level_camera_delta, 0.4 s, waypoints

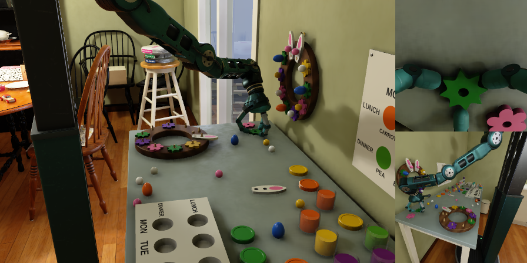R 212 521 1287, 0 100 0, -43 0 90, 50, tips 0 -33 138, 29 17 138, -29 17 138. Base. Camera 521, -1 37 93, 100 2 0

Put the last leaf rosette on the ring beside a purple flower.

R500503500500500500490t500505498i495497498m504498498 B500500500
